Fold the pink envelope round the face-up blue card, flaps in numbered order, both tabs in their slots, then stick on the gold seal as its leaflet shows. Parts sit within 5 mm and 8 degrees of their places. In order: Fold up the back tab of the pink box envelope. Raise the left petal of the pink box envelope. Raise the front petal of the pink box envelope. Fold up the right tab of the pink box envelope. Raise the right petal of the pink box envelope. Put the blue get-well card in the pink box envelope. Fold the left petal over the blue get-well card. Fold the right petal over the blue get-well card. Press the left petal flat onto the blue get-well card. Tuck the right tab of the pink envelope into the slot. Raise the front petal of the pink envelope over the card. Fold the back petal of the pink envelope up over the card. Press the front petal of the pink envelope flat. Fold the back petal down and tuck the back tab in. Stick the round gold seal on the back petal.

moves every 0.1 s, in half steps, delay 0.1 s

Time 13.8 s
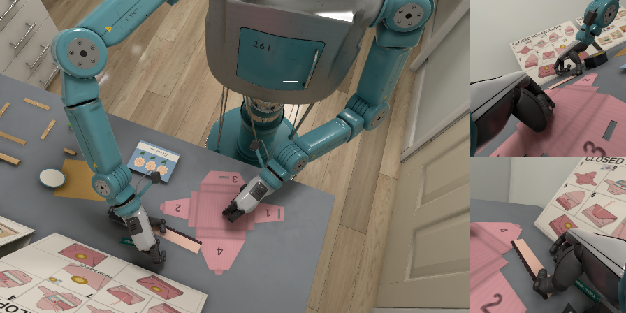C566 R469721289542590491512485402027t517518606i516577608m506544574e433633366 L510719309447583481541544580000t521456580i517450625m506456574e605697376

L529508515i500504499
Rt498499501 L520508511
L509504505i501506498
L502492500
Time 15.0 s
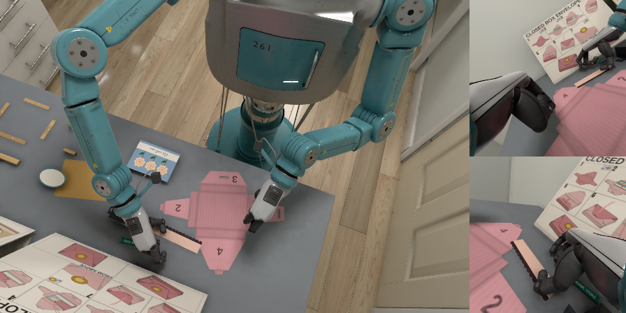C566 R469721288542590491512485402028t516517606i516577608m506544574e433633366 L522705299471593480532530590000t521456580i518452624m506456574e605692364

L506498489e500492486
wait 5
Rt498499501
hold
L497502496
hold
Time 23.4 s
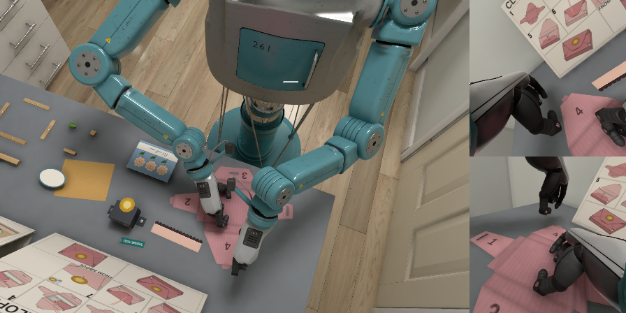C566 R510722312550586496492500400027t517518606i516576607m506544574e431660379 L516708280495600495528507596019t517478606i517430608m506456574e587677345

Rt499499500 L483518487504496497500t500491497i501509496m500500497e480484491
L483518487t500501500i500501500m501500500e482482489
L485518486502498498500t500502501i499497502m500500501e484480489
L486518488504498497500m500500502e482482491
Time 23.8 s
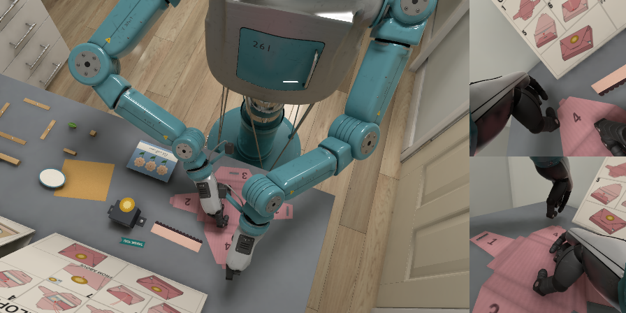C566 R510722312550586496492500400027t517518606i516576607m506544574e431659379 L513711277496600497526504596013t517473605i518435606m507457573e583673343

Ri500501501 L486518490e480482491
L488520490504498497500i500499500e483482493
Rt498499500 L488520492e481482493
L489518494502496498500e483484495
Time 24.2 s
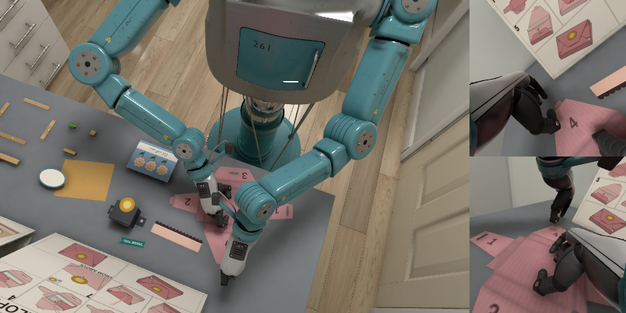C566 R510722312550586496492500400027t517518606i516576607m506544574e431659379 L510715276498600499525501597016t517475606i517431608m506457574e579669341

L493518493502496498500e485486495
Rt498499501i499501502 L495518495504498497500e485486497
L495516497e489488498
Rt497499501i499502502 L498512498502498500500e493490497
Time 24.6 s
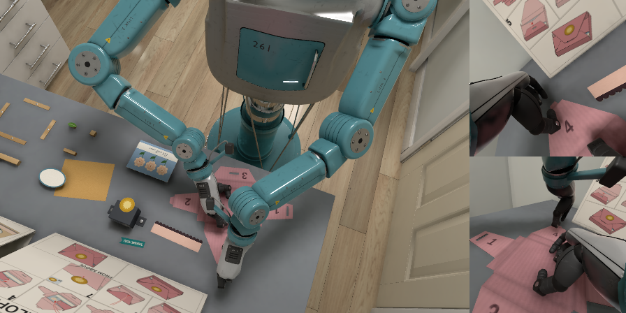C566 R510722312550586496492500400027t517517606i516575607m506544574e431659379 L509719275500600501523499597016t517475606i517431608m506457574e575666340

L500508498e497494496
Rt497499500
hold
Ri499503501
hold
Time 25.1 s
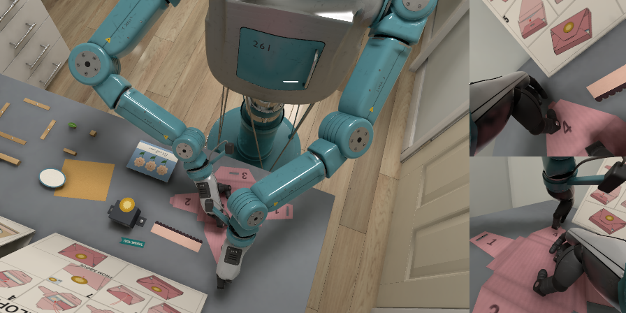C566 R510722312550586495491500400027t516518607i516576608m506544574e431659379 L509720275500600501522499597016t517475606i517431608m506457574e574665340

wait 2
R500512502 L504510501
R500510502i499503501 L507518503
L507518503e508502497
L502512502e507496493
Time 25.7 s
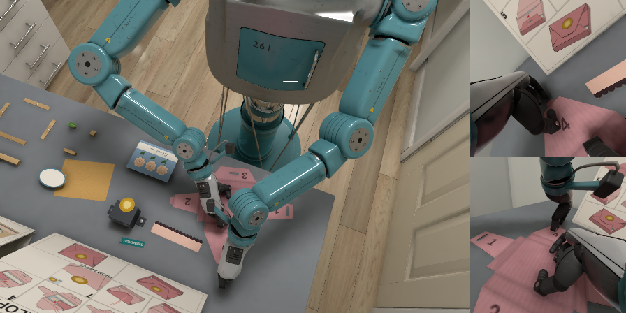C566 R510722312550586496491500400027t516518607i516576608m506544574e431659379 L510722275500600502522498597016t517475606i517431608m506457574e575666340

L501506504e507496493
L500504510e509500496
L500504512e511502496
L502504512e511502496
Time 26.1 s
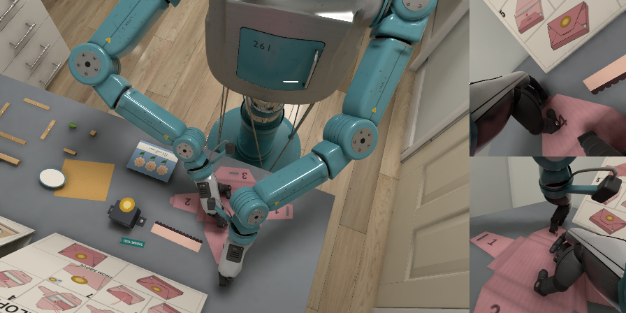C566 R510722312550586496492500400027t516518607i516577608m506544574e431659379 L510723277500600501522499597016t517475606i517431607m506457574e577665339

L501502508t501501501e507498495
Le505494495
L501500504i500501500
Rt499498500i500501501 L501496504t500497499i501503499m500500499
